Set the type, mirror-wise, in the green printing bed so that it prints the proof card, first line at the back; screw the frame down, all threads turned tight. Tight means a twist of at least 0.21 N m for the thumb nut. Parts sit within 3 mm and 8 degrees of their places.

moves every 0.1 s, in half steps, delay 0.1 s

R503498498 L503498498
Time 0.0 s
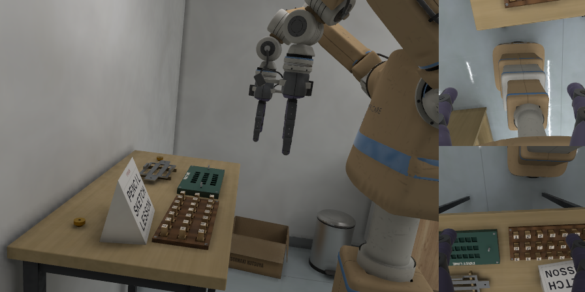C513 R533549516500600500483500402126t500426646i500574647e568462554 L540540447500600500517500598126t500575646i500426647e543452393

R502492496e491508505 L503492498e493502500
R502478496e482516513 L502478499e484498500
R502460499e477514516 L501462497e477490500
R502450499e478504513 L502450499e479480501
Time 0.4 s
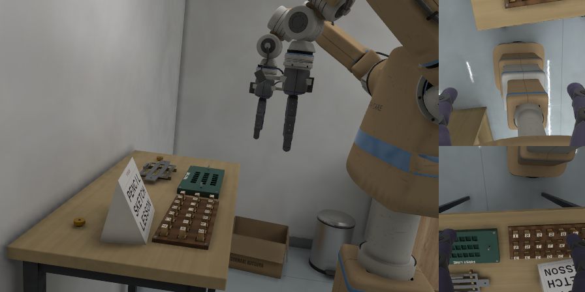C513 R533545516500600500483499402126t500426646i500574647e566464556 L540536447500600500517500598126t500575646i500426647e541451393

R502446499e486484504 L503446498e483476503
R503448498e493468500 L503448498e485474502
R503456498e496462498 L502458496e481480504
R502472496e495470499 L502472496e478488506
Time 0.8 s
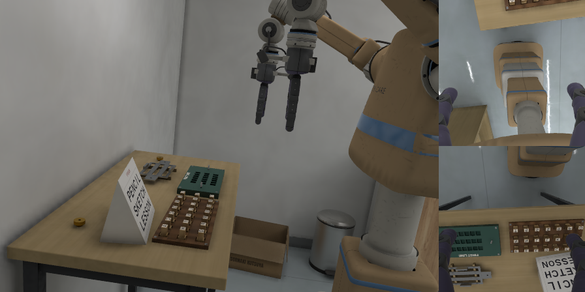C513 R533535516500600500483500402126t500426646i500574647e565459557 L540526447500600500517500598126t500575646i500426647e538446393

Le483502506
hold
R503498498
hold
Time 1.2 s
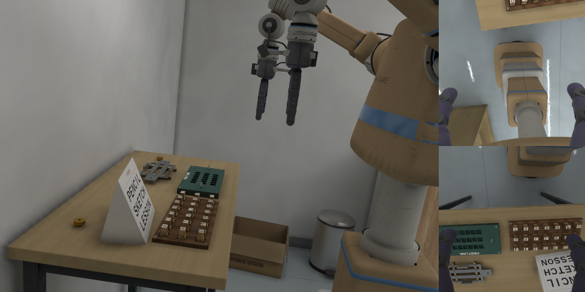C513 R532534516500600500483500402126t500426646i500574647e564457557 L539525447500600500517500598126t500575646i500426647e535446394

hold
L497508476500490500500t500489500i500511500e498496478
L490520448500480500500t500488500i500512500e499490452
L482536415500466500500t500489500i500511500e492500421
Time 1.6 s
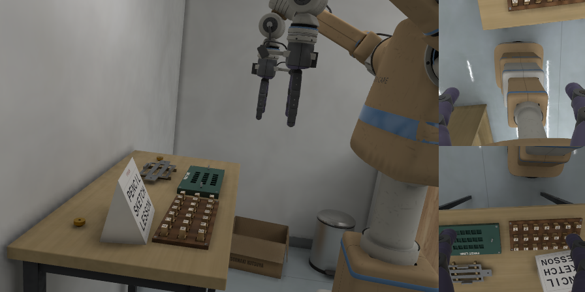C513 R533534516500600500483500402126t500426646i500574647e564457557 L539527443500600500511500599115t500566647i500435647e535445390

L477546392500456500500t500492499i500510499e482520404
L475552380500450500500t500493500i500511500e488524395
L471554375500448500500t500494500i500511500e498526392
L473556374500448500500t500494500i500512500e503538389
